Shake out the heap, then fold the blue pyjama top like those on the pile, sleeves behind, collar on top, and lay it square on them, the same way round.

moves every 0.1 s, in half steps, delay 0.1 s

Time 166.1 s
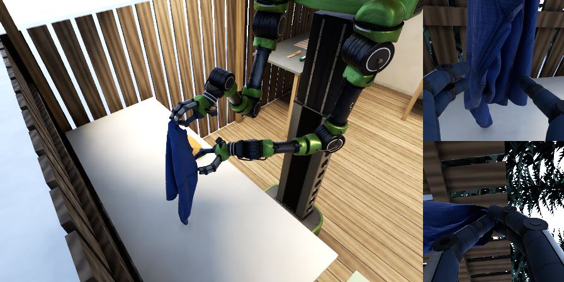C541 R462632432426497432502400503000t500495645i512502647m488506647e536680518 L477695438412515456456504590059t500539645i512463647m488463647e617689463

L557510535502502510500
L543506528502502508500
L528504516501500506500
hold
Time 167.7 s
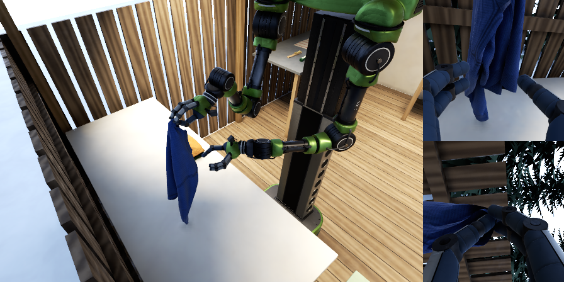C541 R462632431426497433502400503000t500495645i512502647m488506647e536679518 L486697444410511457456500590059t500539645i512463647m488463647e629690466

hold
hold
L505496497500504500500t500495500i500505500m500505500
L506494490500508498500t500488500i500512500m500511500
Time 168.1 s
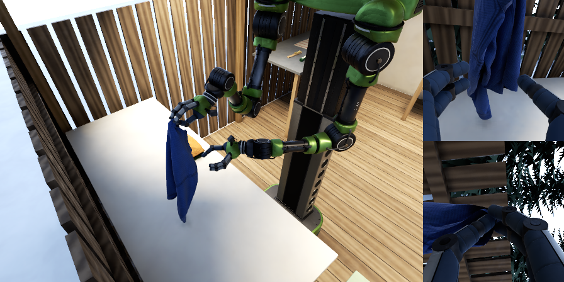C541 R462632432426497433502400503000t500495645i512502647m488506647e536679518 L486697444410511457457500590059t500539645i512463647m488463647e629690466

L510490481500514498500t500494499i500505499m500505499
L513488475501520496500t500498500i500502500m500502500
L516486468501524496500t500499500i500501500m500501500
L517484466503528493500t500489498i500509499m500509499
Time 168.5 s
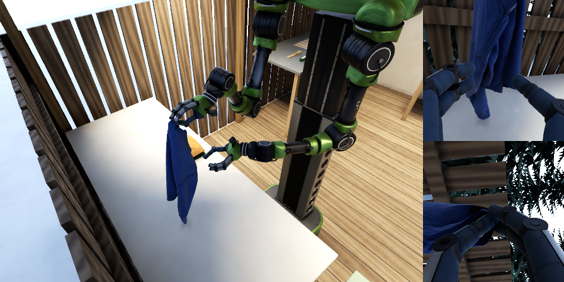C541 R462632432426497432502400503000t500495645i512502647m488506647e536679518 L487696441408512464463500593045t500532645i512469646m488469646e630690466

L517482464503528493500t500498500i500503500m500503500
L515482466503526493500t500496499i500504499m500504499
L514486472501522496500t500489497i500510498m500510498
L512488479501516496500t500498500i500502500m500502500
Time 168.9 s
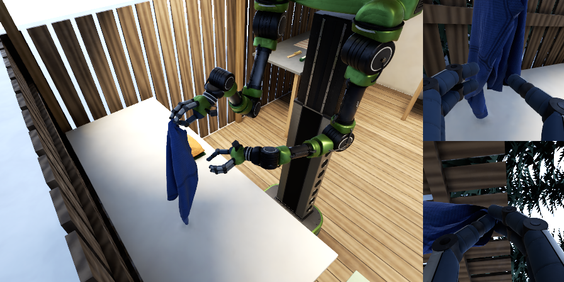C541 R462632431426497432502400503000t500495645i512502647m488506647e536679518 L490693436404516478477500597034t500526644i512475646m488475646e627690465

L510494488500510498500t500494499i500506499m500506499
Lt500507503i500495502m500495502
Lt500506502
Li500495501m500495501
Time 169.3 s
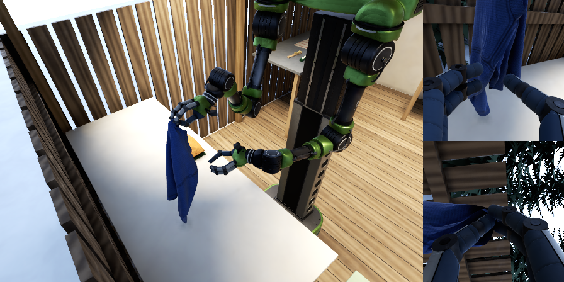C541 R462632431426497432502400503000t500495645i512502647m488506647e536680518 L491693434403517483483500599025t500521644i512479645m488479645e625690464

hold
hold
L500508502
L500518500
L498534500
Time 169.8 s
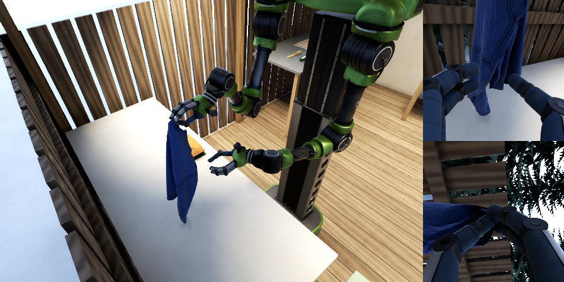C541 R462632431426497433502400503000t500495645i512502647m488506647e536680518 L491693434403517483483500599035t500527645i512474646m488474647e625690464

L498548498500500502500
L498560498
L498570498499500504500
L498574498
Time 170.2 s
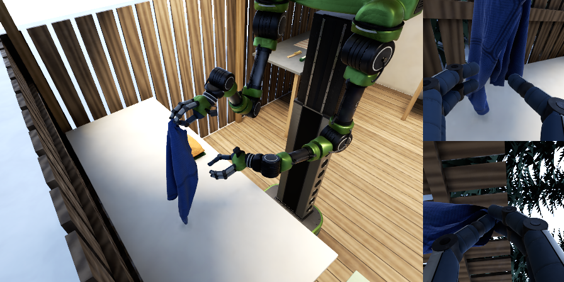C541 R462632431426497433502400503000t500495645i512502647m488506647e536680518 L490698434403517483483500599035t500527645i512474646m488474647e625690464

L498576498
L498572498500500502500
L498566498500500502500
L498554500
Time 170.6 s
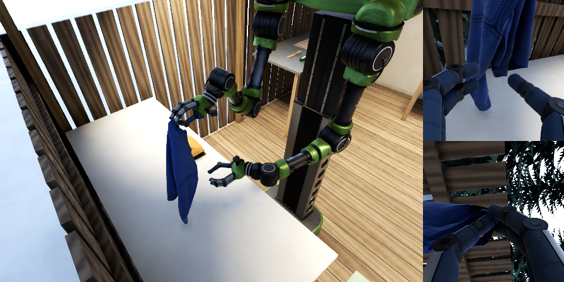C541 R462632431426497433502400503000t500495645i512502647m488506647e536679518 L489711433402515483483500599035t500527645i512474646m488474647e623690463

L500542500
hold
L502512502
hold
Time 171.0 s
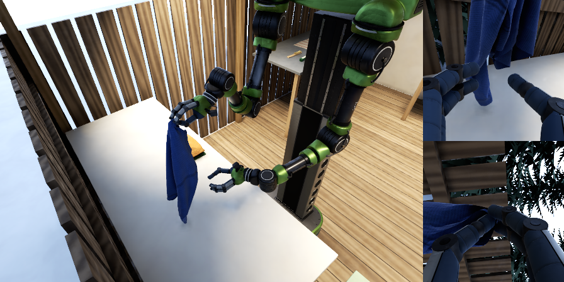C541 R462632431426497433502400503000t500495645i512502647m488506647e536679518 L489718433402514483483500599035t500527645i512474646m488474647e621689462

hold
L500500502
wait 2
L494500501500494500500
L486500501500490498500
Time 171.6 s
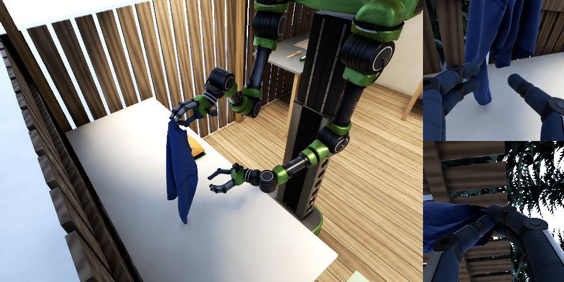C541 R462632431426497433502400503000t500495645i512502647m488506647e536680518 L489719433402514483483500599035t500527645i512474646m488474647e621689462

L475502497501482496500
L464504495501474494500
L453506492503468493500
L446508489502464491500
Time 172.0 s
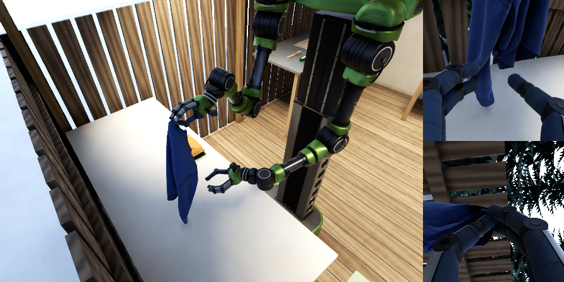C541 R462632431426497433502400503000t500495645i512502647m488506647e536680518 L486720432404516476476500597035t500527645i512474646m488474647e620689462

L443510484502466491500
L445512481502470491500
L448510476503476493500
L454510477503484495500
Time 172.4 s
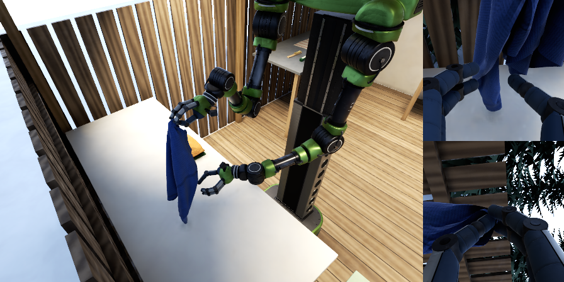C541 R462632432426497433502400503000t500495645i512502647m488506647e536679518 L478721430410520461460500592035t500527645i512474646m488474647e614689461

L463508479503488495500
L470506484
L481504490
hold
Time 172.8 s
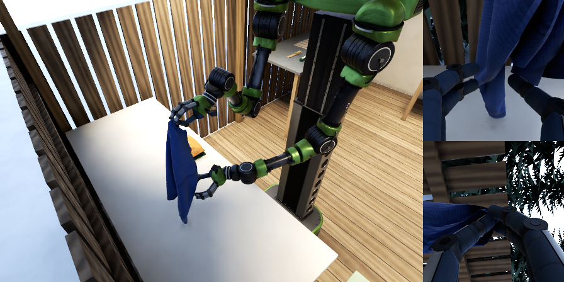C541 R462632431426497433502400503000t500495645i512502647m488506647e536680518 L470723426415523453451500587035t500527645i512474646m488474647e607687459

L500500498500498500500
hold
L502498502
hold
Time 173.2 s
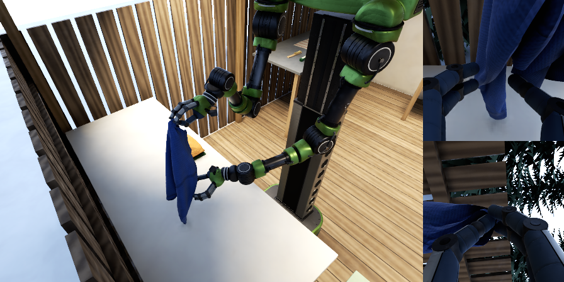C541 R462632432426497433502400503000t500495645i512502647m488506647e536680518 L469724425416524452451500587035t500527645i512474646m488474647e605687459

hold
hold
hold
hold
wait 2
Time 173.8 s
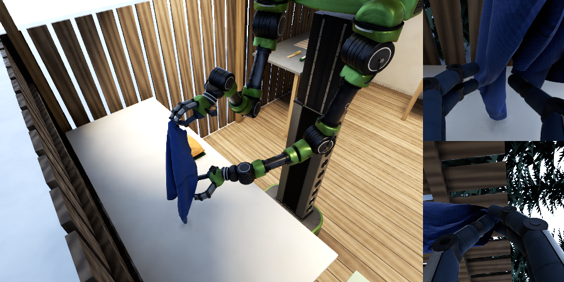C541 R462632432426497433502400503000t500495645i512502647m488506647e536680518 L469724425416524452450500587035t500527645i512474646m488474647e605687459

hold
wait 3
Lt500499500m500501500
L496496499t500495500i500505500m500505500
L491496496
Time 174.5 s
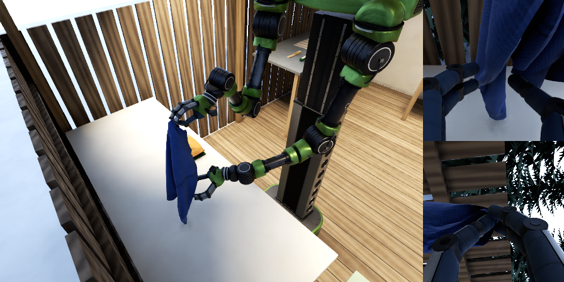C541 R462632432426497433502400503000t500495645i512502647m488506647e536680518 L469724425416524452450500587035t500527645i512474646m488474647e605687459

L491496496t500495500m500505500
L495498497t500495500i500505500m500505500
Lt500495500i500505500m500505500
Lt500495500i500505500m500505500
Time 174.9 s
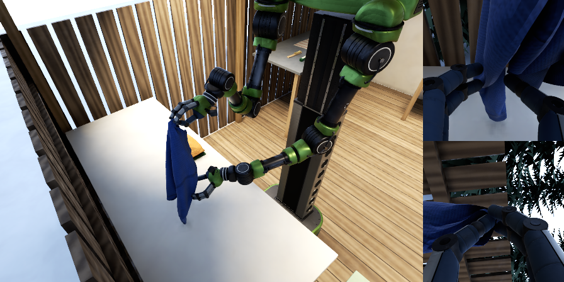C541 R462632432426497433502400503000t500495645i512502647m488506647e536680518 L468723424416524452450500587025t500521645i512479646m488479647e604686459

Lt500495500i500505500m500505500
Lt500495500i500505500m500505500
Lt500495500i500505500m500505500
Lt500495500i500505500m500505500
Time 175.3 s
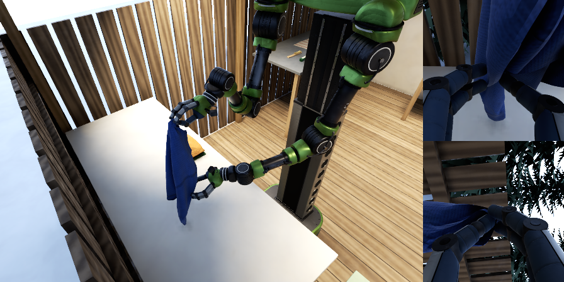C541 R462632432426497433502400503000t500495645i512502647m488506647e536680518 L468724424416524452450500587012t500515645i512485647m488486647e603686459

Lt500495500i500505500m500505500
Lt500495500i500505500m500505500
Lt500495500i500505500m500505500
Lt500495500i500505500m500505500
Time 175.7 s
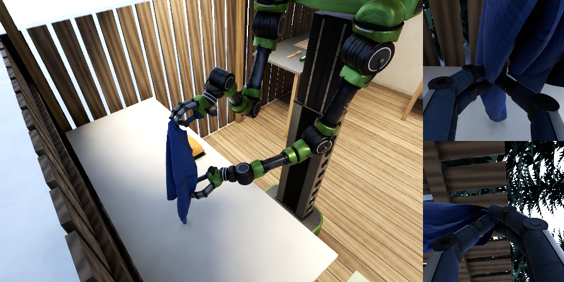C541 R462632432426497433502400503000t500495645i512502647m488506647e536680518 L468724424416524452450500587001t500509646i512491647m488491647e603686459

Lt500495500i500506500m500506500
Lt500494499i500507499m500506499
Lt500495498i500505498m500505498
Lt500484492i500513494m500512494
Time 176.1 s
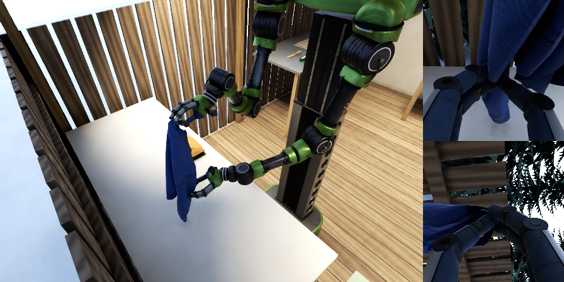C541 R462632432426497433502400503000t500495645i512502647m488506647e536680518 L468724424416524452450500587000t500507647i512493648m488494648e603686459

Lt500476486i500519490m500519490
Lt500473483i500522488m500522488
Lt500474484m500521489
R503500503 L509498496498502498500
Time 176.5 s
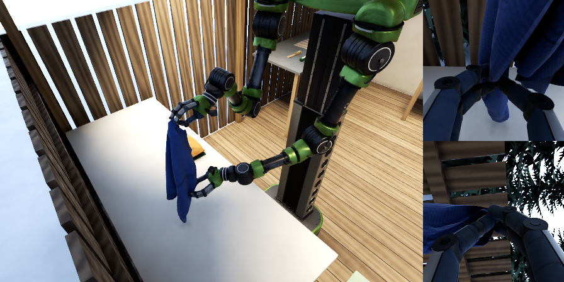C541 R462632432426497433502400503000t500495645i512502647m488506647e536680518 L468724424416524452450500587000t500505646i512494648m488496647e603686459

R504506507502498502500 L519498486493504495500
R503512516502496502500 L536496470488506492500
R503520522504496501500 L552494456481508488500
R504526528504494501500 L566490445476512485500
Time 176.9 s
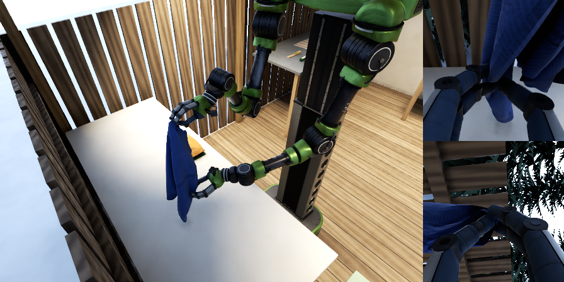C541 R462633432427497432502400502000t500495645i512502647m488506647e537680519 L470724422415524453452503588000t500505646i512494647m488496647e605687458

R505532532506494501500 L576490436471514482500
R505534534506492501500 L582486433469516480500
R506536536506492501500 L584484433467516480500
R508538535506492501500 L583480437467516479500
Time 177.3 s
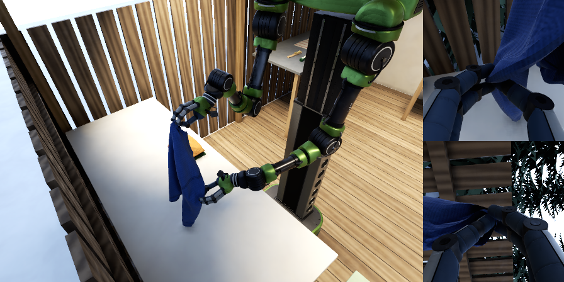C541 R462637436429499430503400499000t500495645i512502647m488506647e538682524 L480722413414525455459519589000t500505646i512494647m488496647e612688458

R508538535506492501500 L580480442467516479500
R510536535508492500500 L576474445467514480500
R510536535508490500500 L575470447465514481500
R510534535508490500500 L573462449466512483500
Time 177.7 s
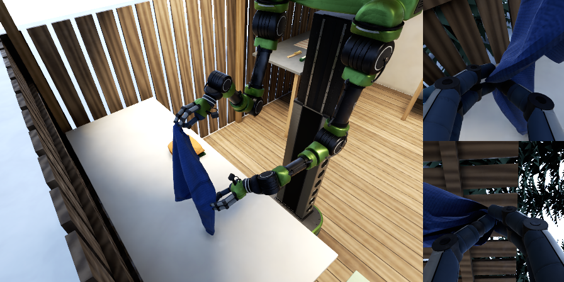C541 R463644441432501426503400496000t500495645i512502647m488506647e541685530 L492719404413527459470539587000t500505646i512494647m488496647e618689459

R512534534509488502500 L573454451464514483500
R512534534509488502500 L572448456464514483500
R512534534509488502500 L571440458464514483500
R513534534509488502500 L566434463464512483500
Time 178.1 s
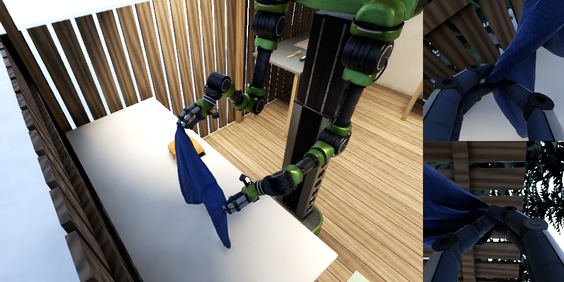C541 R464649446437504423504400491000t500495645i512502647m488506647e544687536 L503713396412527460481557580000t500505646i512494647m488496647e621689460

R513534532509490502500 L563430468464512483500
R513538532509490502500 L558428473464512483500
R513540530509488504500 L553426478462512486500
R513542530511488504500 L548424484461512488500
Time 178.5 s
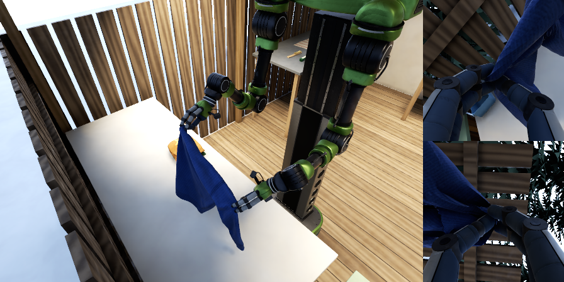C541 R466655451441507419505401487000t500495645i512502647m488506647e548688541 L513703390412527461492572568000t500505646i512494647m488496647e623690461

R515544530513486505500 L543422491459510490500
R515546530513486505500 L541418493459510492500
R515548530513486505500 L538414498459508492500
R514548528513486505500 L535414501462508494500
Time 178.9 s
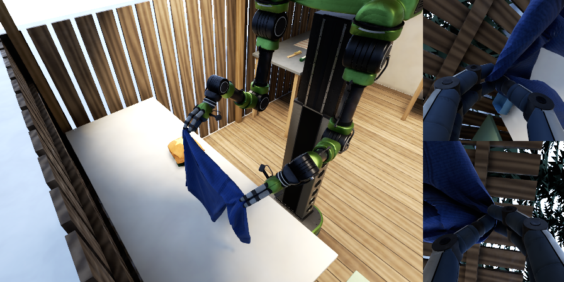C541 R468661455446511416508402482000t500495645i512502647m488506647e552689546 L519693388411525461500584554000t500505646i512494647m488496647e624690462

R514548526513488505500 L531416503462508496500
R513542522511490506500 L526426505469506497500
R510534516509492504500 L520438506474506495500
R507524513 L513456505483504498500
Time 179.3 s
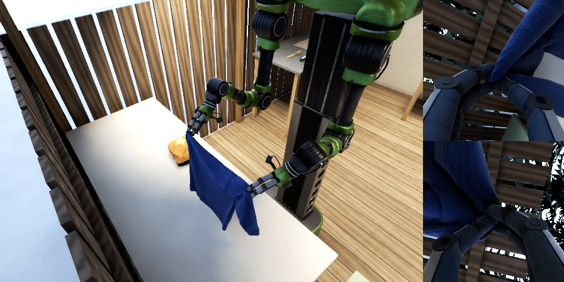C541 R470670459452516413513404475000t500495645i512502647m488506647e556690550 L525678388410519461505594534000t500505646i512494647m488496647e624690462

R506512507502496502500 L507474505489502498500
hold
hold
hold
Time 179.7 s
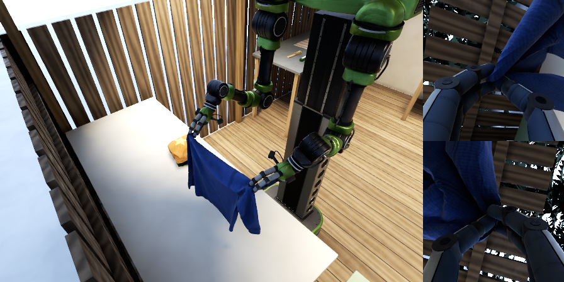C541 R471673460455517413515405473000t500495645i512502647m488506647e557690551 L526673388410518461507596526000t500505646i512494647m488496647e624690462

L502498502
hold
hold
hold
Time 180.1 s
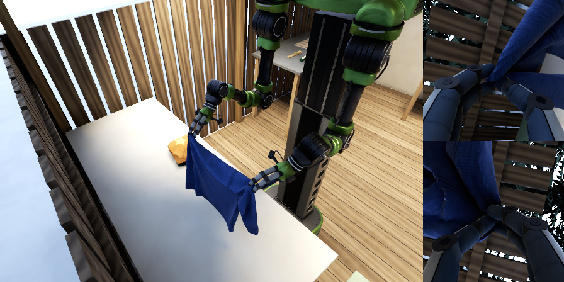C541 R471673460455517413515405473000t500495645i512502647m488506647e558690551 L526673388410518461507596526000t500505646i512494647m488496647e624690462

R495500497 L497498495
R489500488 L489498488
R479500478502500500500 L479498478
R471498469 L471500469
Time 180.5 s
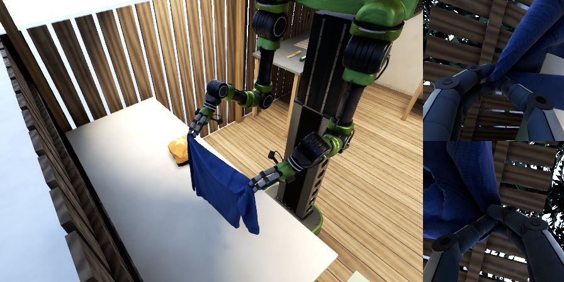C541 R471673460455517413515405473000t500495645i512502647m488506647e557690551 L526673388410517461507596526000t500505646i512494647m488496647e624690461

R461500463 L463502463502500498500
R459502460502500500500 L459502460
R456504458502500500500 L456504458
R454504459504500499500 L456504456502500498500
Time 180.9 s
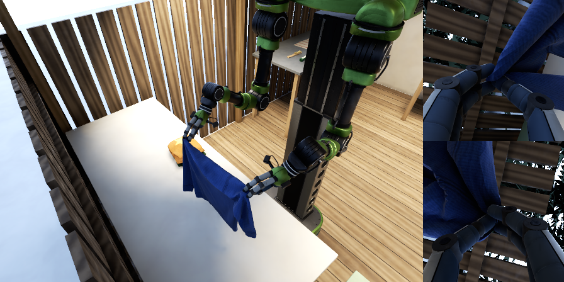C541 R466673455455518413515405473000t500495645i512502647m488506647e551689546 L521673383410518461508596526000t500505646i512494647m488496647e619689456

R454504459 L456506456
R454506459 L456506456502500498500
R454508459502500500500 L456508458
R452508459502500500500 L454508457501500496500
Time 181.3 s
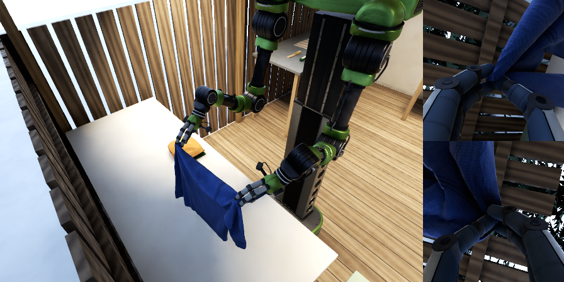C541 R458674447455520413514405471000t500495645i512502647m488506647e544687540 L513674375410520461509596527000t500505646i512494647m488496647e613687449

R448510458503500497500 L450510456
R446512456 L445510455501500496500
R444516457503500497500 L446516456501500496500
R449520462504500499500 L449520462501500496500
